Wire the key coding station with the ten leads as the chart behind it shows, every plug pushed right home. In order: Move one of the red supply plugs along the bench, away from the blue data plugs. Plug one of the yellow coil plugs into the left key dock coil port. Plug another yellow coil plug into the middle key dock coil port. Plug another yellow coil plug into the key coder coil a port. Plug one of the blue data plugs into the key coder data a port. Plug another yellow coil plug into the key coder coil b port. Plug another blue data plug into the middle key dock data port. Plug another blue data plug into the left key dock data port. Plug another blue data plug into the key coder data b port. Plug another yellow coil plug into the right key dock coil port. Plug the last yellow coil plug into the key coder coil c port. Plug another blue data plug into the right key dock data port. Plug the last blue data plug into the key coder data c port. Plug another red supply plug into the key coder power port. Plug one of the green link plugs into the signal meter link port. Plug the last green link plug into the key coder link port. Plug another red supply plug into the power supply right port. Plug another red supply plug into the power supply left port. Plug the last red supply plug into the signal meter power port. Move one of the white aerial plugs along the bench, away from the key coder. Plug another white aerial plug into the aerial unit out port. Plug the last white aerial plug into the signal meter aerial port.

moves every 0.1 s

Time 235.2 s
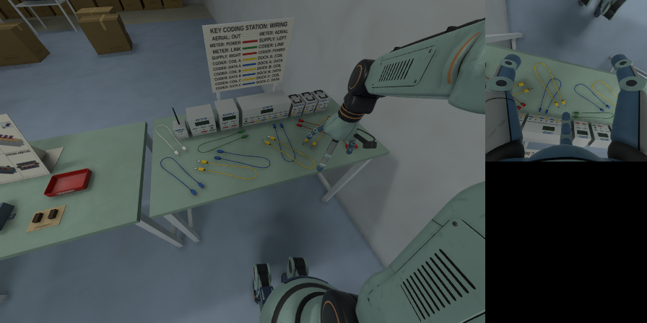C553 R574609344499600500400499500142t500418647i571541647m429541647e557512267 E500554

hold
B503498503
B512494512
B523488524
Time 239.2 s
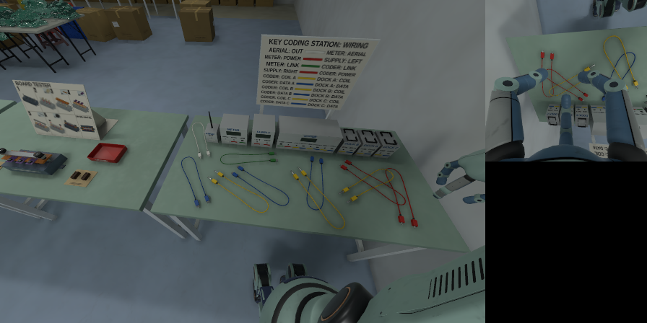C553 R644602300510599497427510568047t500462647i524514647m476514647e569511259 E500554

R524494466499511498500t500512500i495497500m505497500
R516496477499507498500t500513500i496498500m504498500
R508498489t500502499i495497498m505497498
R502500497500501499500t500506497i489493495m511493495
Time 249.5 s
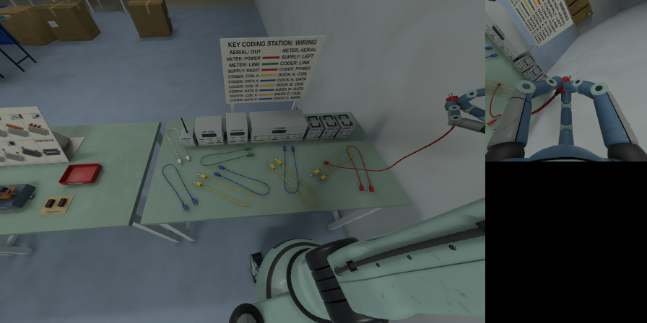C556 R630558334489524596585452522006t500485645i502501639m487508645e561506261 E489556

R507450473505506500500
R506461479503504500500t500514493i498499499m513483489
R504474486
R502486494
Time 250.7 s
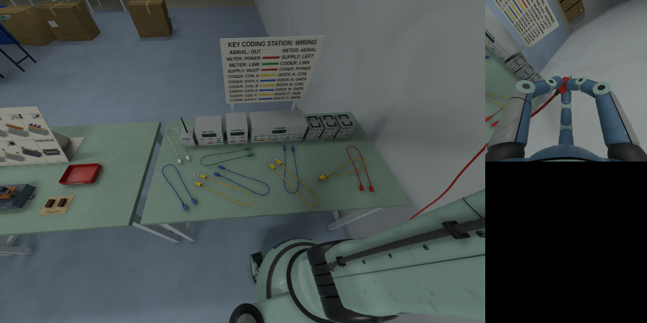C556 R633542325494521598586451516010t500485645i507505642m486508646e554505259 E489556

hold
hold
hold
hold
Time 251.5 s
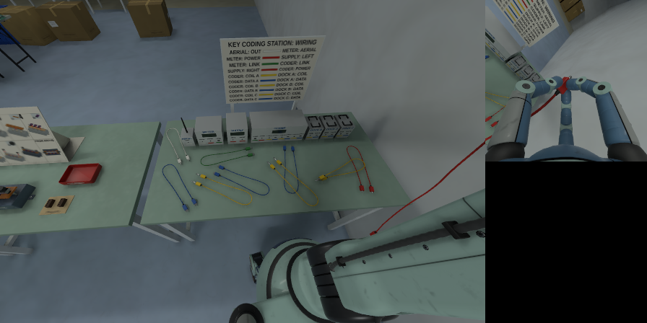C556 R633542325494521598586451516011t500485645i507505642m486508646e553505259 E489556

hold
hold
hold
hold
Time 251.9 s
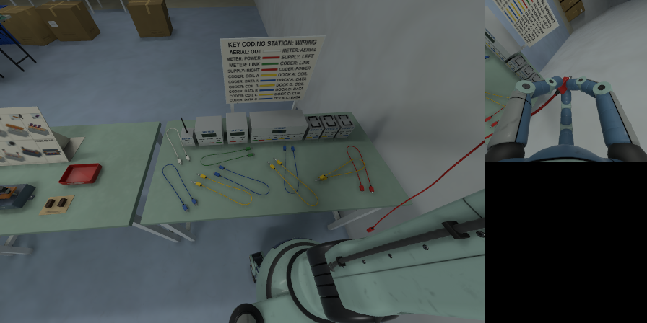C556 R633542325494521598586451516011t500485645i507505642m486508646e553505259 E489556

hold
hold
hold
hold
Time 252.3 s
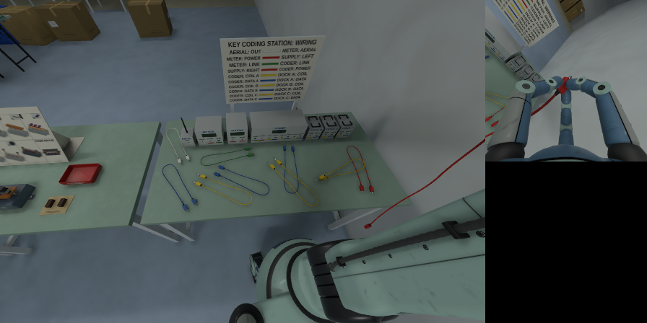C556 R633542325494521598586451516011t500485645i507505642m486508646e553505259 E489556

hold
hold
hold
hold
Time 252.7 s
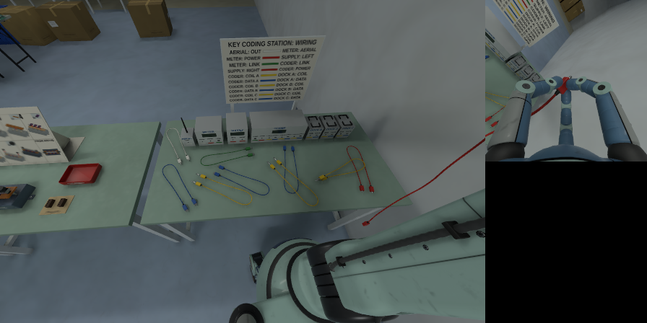C556 R633542325494521598586451516011t500485645i507505642m486508646e553505259 E489556

hold
hold
hold
hold
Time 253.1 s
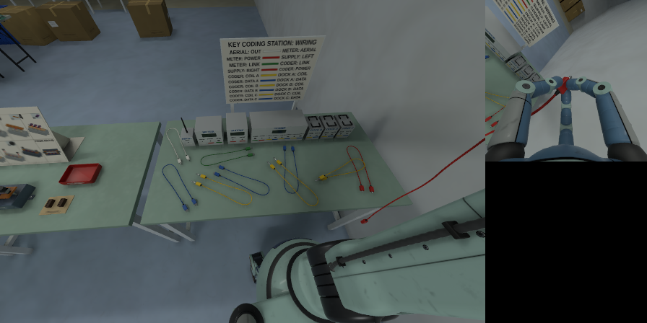C556 R633542325494521598586451516011t500485645i507505642m486508646e553505259 E489556

hold
hold
hold
hold
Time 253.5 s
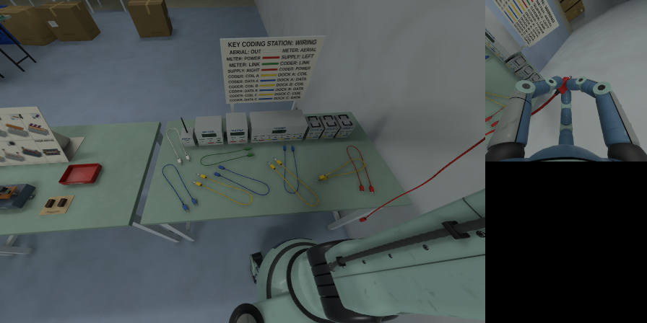C556 R633542325494521598586451516011t500485645i507505642m486508646e553505259 E489556

hold
hold
hold
hold
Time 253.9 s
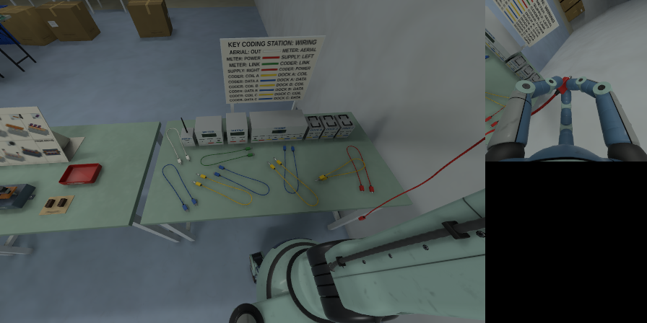C556 R633542325494521598586451516011t500485645i507505642m486508646e553505259 E489556

hold
hold
hold
hold
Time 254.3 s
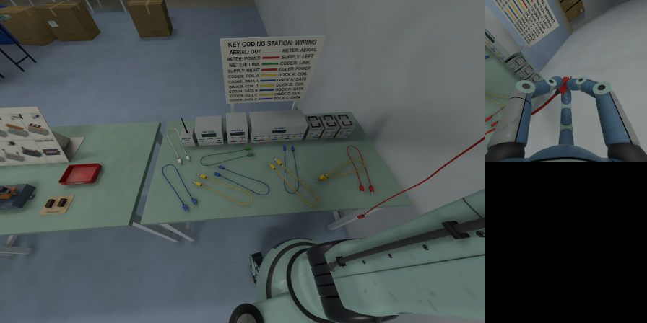C556 R633542325494521598586451516011t500485645i507505642m486508646e553505259 E489556

hold
hold
hold
hold
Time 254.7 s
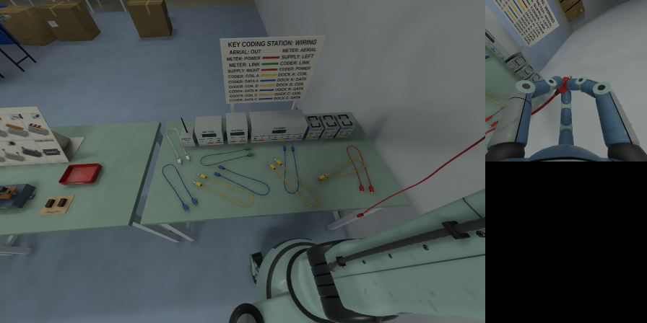C556 R633542325494521598586451516011t500485645i507505642m486508646e553505259 E489556

hold
hold
hold
hold
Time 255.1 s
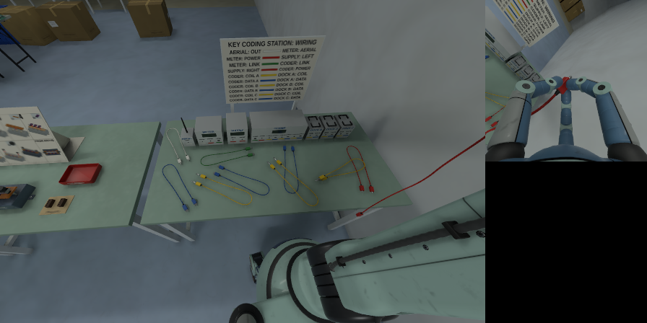C556 R633542325494521598586451516011t500485645i507505642m486508646e553505259 E489556

hold
hold
hold
hold
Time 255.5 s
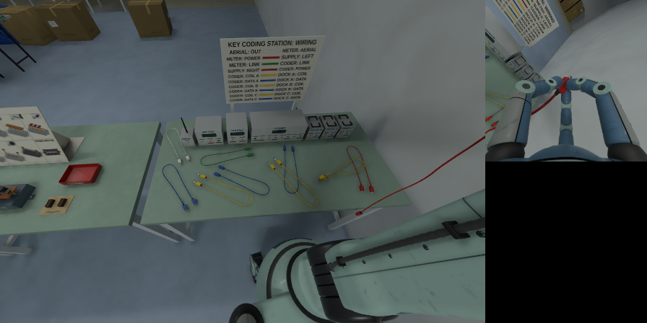C556 R633542325494521598586451516011t500485645i507505642m486508646e553505259 E489556

hold
hold
hold
hold
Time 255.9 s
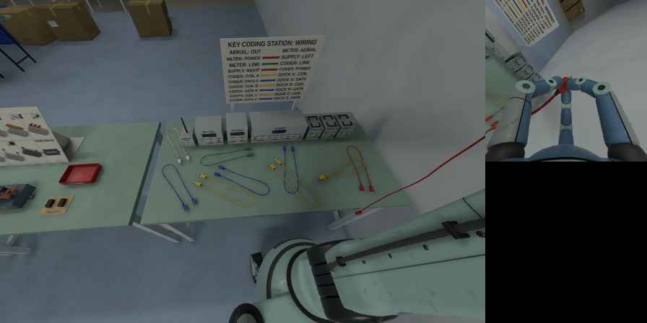C556 R633542325494521598586451516011t500485645i507505642m486508646e553505259 E489556

hold
hold
hold
hold
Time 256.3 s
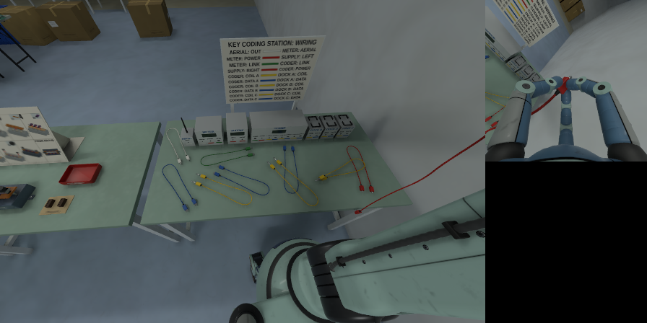C556 R633542325494521598586451516011t500485645i507505642m486508646e553505259 E489556

hold
hold
hold
hold
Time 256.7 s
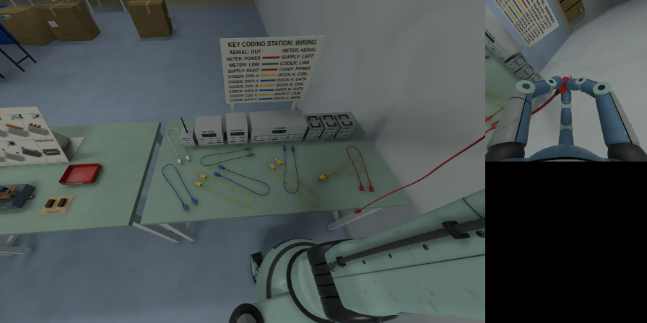C556 R633542325494521598586451516011t500485645i507505642m486508646e553505259 E489556

hold
hold
hold
hold
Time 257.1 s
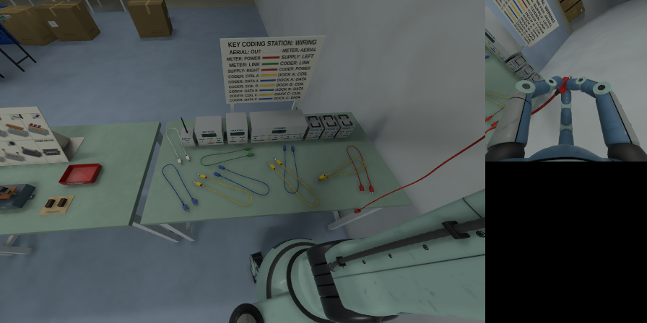C556 R633542325494521598586451516011t500485645i507505642m486508646e553505259 E489556

hold
hold
hold
hold
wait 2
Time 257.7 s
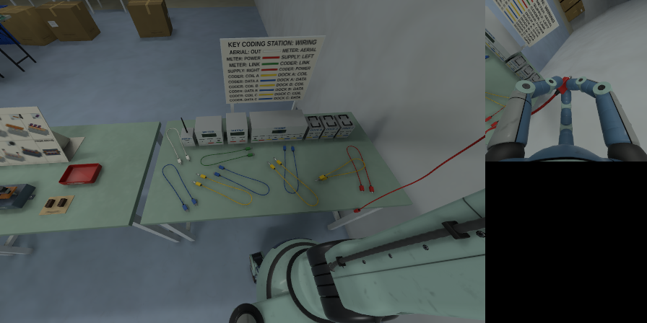C556 R633542325494521598586451516011t500485645i507505642m486508646e553505259 E489556

hold
hold
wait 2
R499499507
R498499515
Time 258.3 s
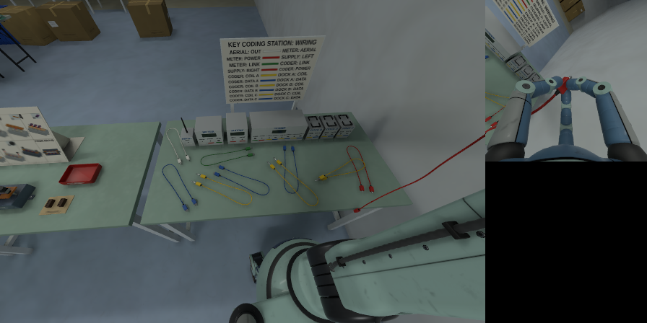C556 R633542327494521598586451516011t500485645i507505642m486508646e553505259 E489556

R498500521
R498500525
R498500523i500499500m507492496
R499500518t500507497i498498499m509491495
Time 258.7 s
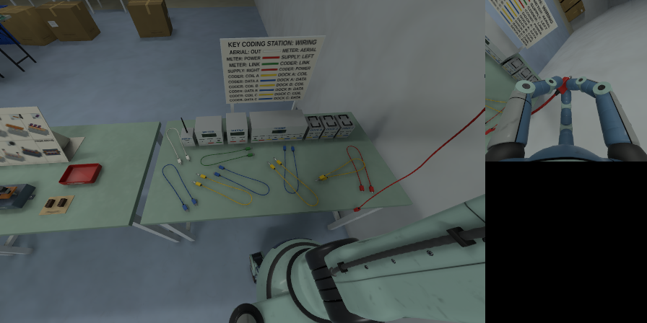C556 R632542336493521598586451517011t500485645i507504642m486508646e554505259 E489556

R500500510t500506498i499499500m507492496
Rt500505498i501501501m506493496
hold
Ri501501500
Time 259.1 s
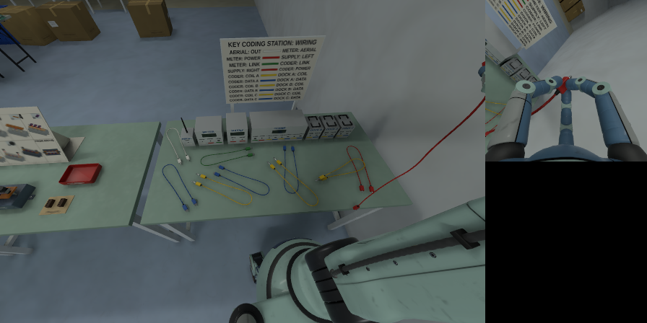C556 R632542339493521598586451516010t500485645i507504643m486508646e554505260 E489556

hold
hold
hold
hold
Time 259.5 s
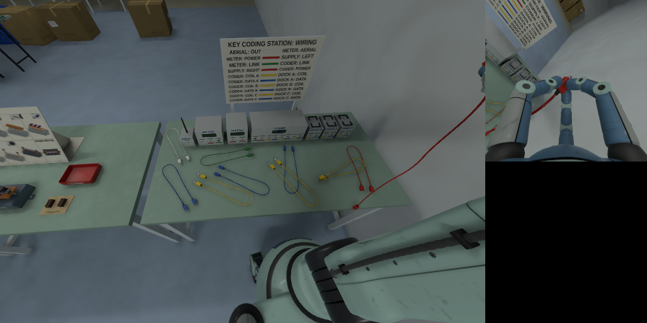C556 R632542339494521598586451516011t500485645i507504642m486508646e554505260 E489556

hold
hold
hold
hold
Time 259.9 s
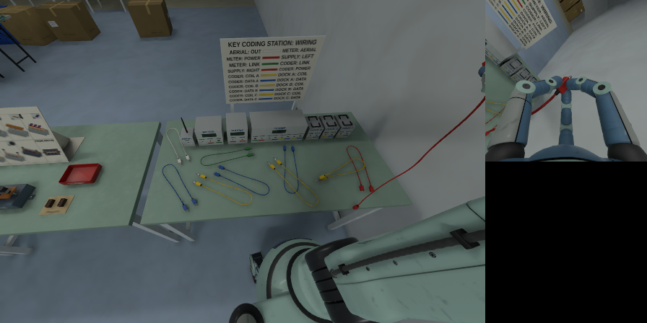C556 R632542339494521598586451516011t500485645i507504642m486508646e554505260 E489556

hold
hold
R499499514
R498499529
